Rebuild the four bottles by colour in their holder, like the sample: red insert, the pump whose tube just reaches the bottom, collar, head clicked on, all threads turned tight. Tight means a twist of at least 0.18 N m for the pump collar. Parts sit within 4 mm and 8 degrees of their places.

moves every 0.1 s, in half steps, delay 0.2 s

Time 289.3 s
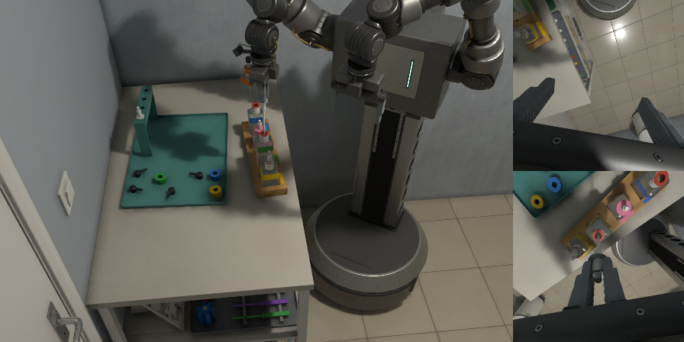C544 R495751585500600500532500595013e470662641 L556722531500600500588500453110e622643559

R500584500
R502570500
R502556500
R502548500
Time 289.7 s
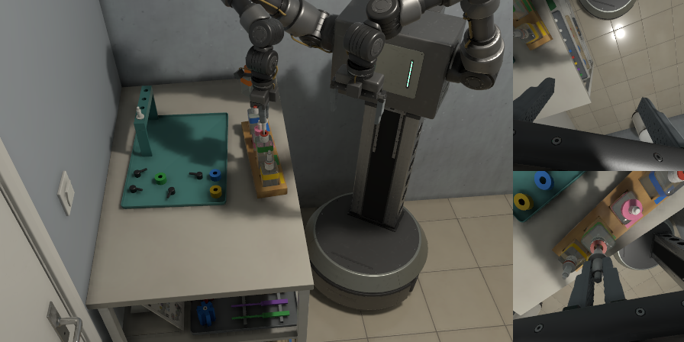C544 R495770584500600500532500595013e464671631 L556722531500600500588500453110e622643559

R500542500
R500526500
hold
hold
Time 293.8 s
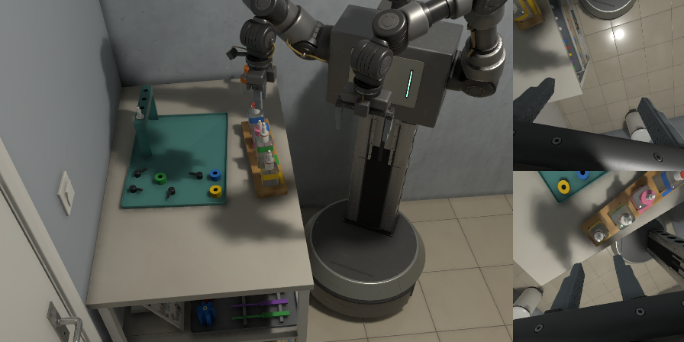C544 R494737565501600501525499597040e470657627 L559723515500600501592500460110e623643551

hold
hold
hold
hold
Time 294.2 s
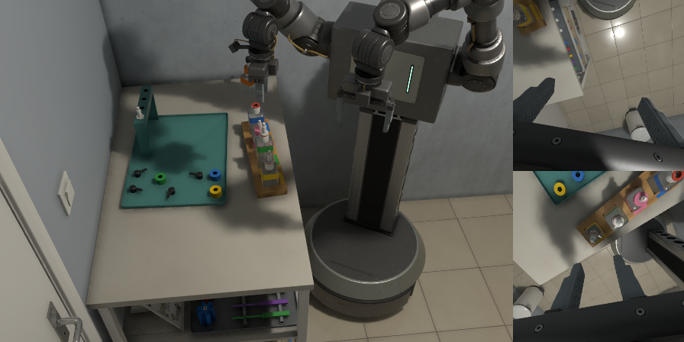C544 R494736569500600500525500597040e470657628 L559722519500600500591500459110e623643552

hold
B500500500
R500506498 L500506498
R499518494e500518500 L499520494e500518500
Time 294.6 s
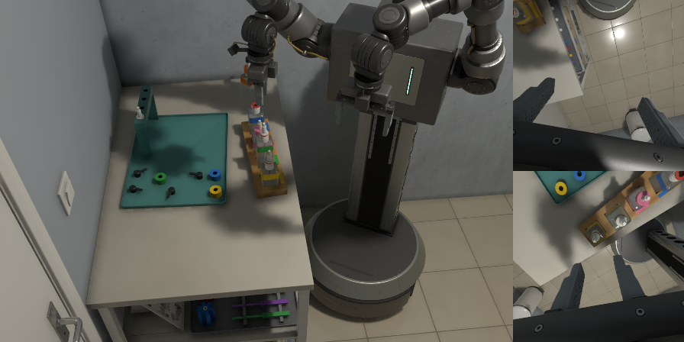C544 R494736569500600500525500597040e470657628 L559722520500600500591500459110e623643551

R498532496e502534500 L500534496e500534500
R500544500e500544500 L500544500e500544500
R502550504e496546498 L500550502e498544496
R502550502e496544498 L502550502e498544496
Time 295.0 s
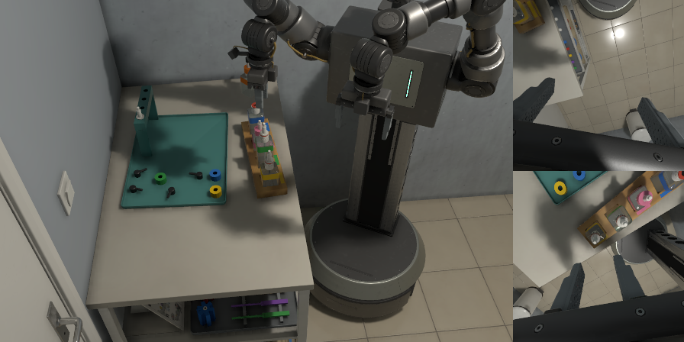C544 R494741568500600500525500597040e470663627 L559728518500600500591500459110e623649551

R500542498e500540500 L500542500e500540500
R500540498e500540500 L500540498e500540500
R500538500e500540500 L500538500e500540500
R500540502e500540500 L502538502e500540500
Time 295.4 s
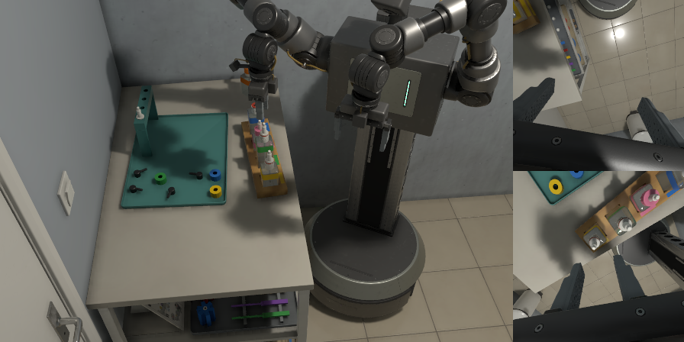C544 R494752568500600500525500597040e469673627 L559738519500600500591500459110e623658551

R500538502e500540500 L500538502e500540500
R500538500e500540500 L500540500e500540500
R500538498e502540500 L500538498e500540502
R502532500e504538502 L500530498e502540504
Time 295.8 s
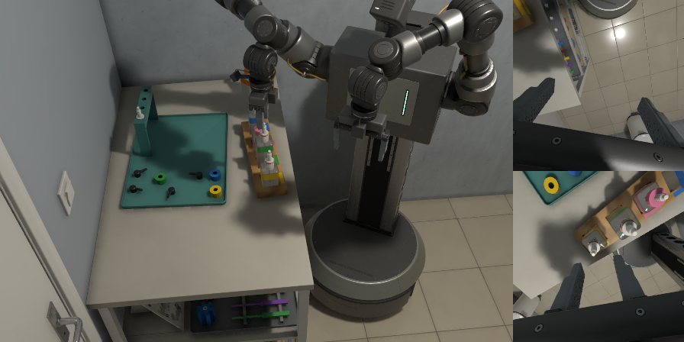C544 R494760568500600500525500597040e469682627 L559747519500600500591500459110e623667550

R502518500e506526505 L500516500e501528506
L502506502
hold
hold
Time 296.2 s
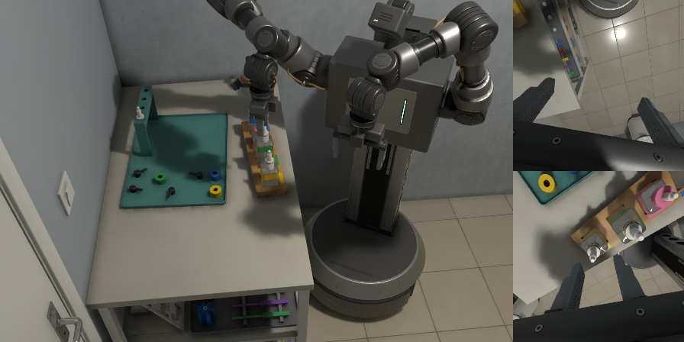C544 R494766568500600500525500597040e470687628 L558752519500600500591500459110e623673552

hold
R500500500
R498488500500500500506
R496470500
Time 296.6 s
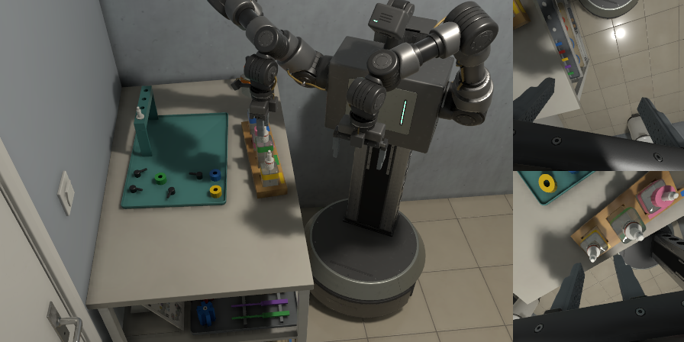C544 R494766568500600500525500597040e470687627 L559752519500600500591500459110e623673551

R486476497500496500500
R473504491500490500500
R453538483500484500500
R434568475500480500500
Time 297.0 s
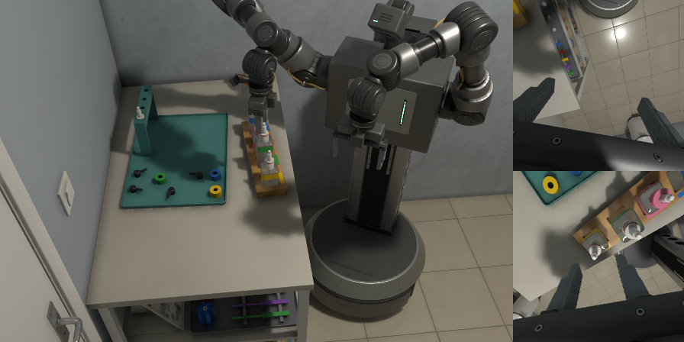C544 R492762568500600500523500597046e471686628 L559752519500600500591500459110e623673551

R424584472500476500500
R420588472500474502500
R422588472500474502500e459554466
R422588472500474502500
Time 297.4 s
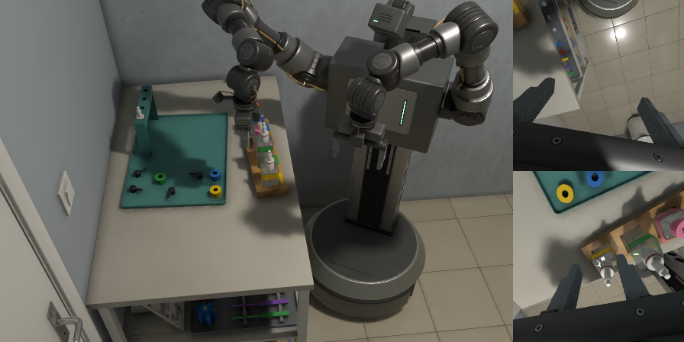C544 R478777562501600500507500600046e463694622 L558752519500600500591500459110e623673551

R422588474500476502500
R424588472498476502500
R440580478498480500500
R463568486498488500500
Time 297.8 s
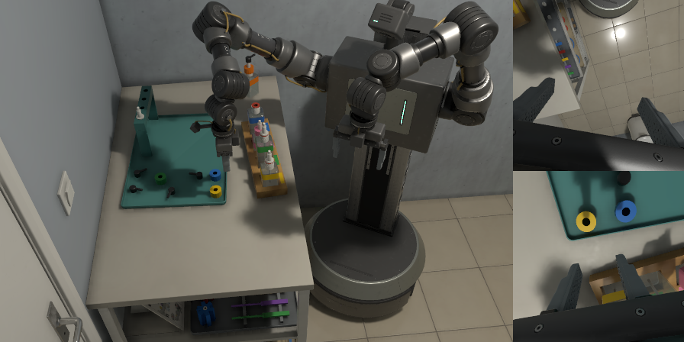C544 R463794557500600501490499600046e458703616 L559752519500600500591500459110e623673551

R486546495
R496520500
R500502500500500502500
hold
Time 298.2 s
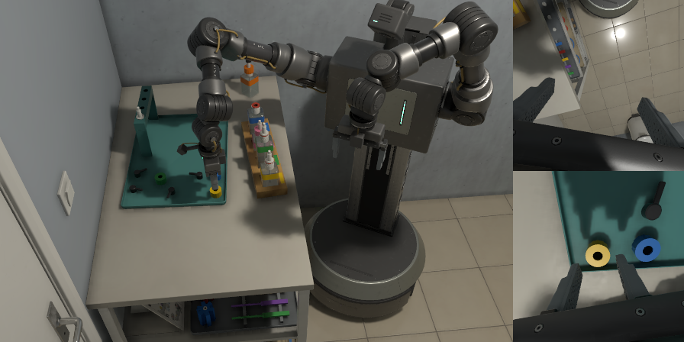C544 R454808554501600500481500598046e454712610 L558752519500600500591500459110e623673551

hold
hold
R502524498
R504546498
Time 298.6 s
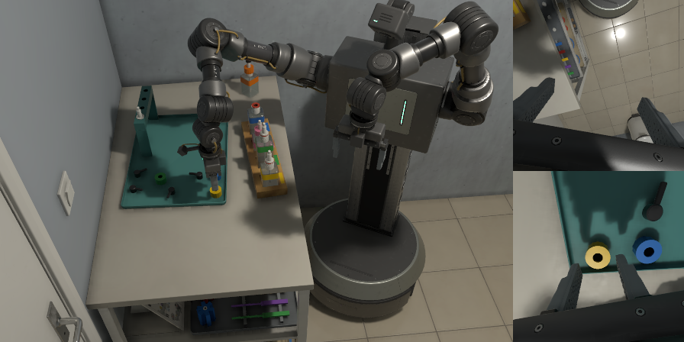C544 R454809554500600500480500598046e454712610 L559752519500600500591500459110e623673551

R504552500
R500544498498500500500
R500528500
hold
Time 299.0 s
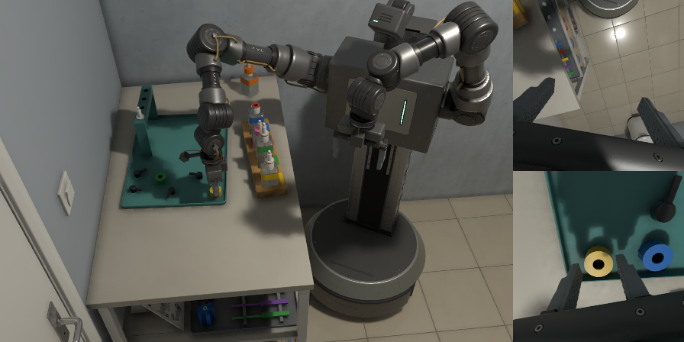C544 R454818554500600500480500598046e452717607 L559752519500600500591500459110e623673551

hold
hold
hold
hold
